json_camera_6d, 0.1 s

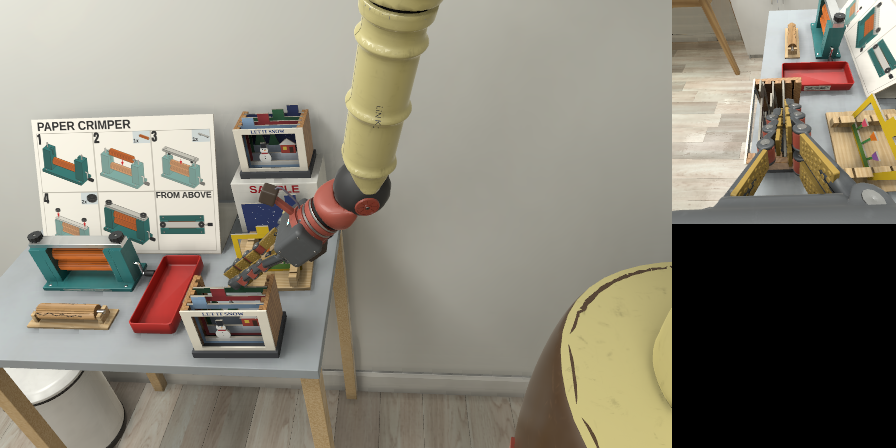R -162 90 847, -72 52 47, 6 -62 78, 2. Base. Camera 719, -8 -78 -62
{"arm": {"position": [-0.162, 0.090, 0.847], "rotation": [-0.693, -0.590, -0.414, 0.060, -0.620, 0.782], "gripper": 0.002}, "base": [0.000, 0.000, 0.000]}

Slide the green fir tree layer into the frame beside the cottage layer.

{"arm": {"position": [-0.162, 0.093, 0.848], "rotation": [-0.698, -0.584, -0.414, 0.060, -0.624, 0.779], "gripper": 0.017}, "base": [0.000, 0.000, 0.000]}
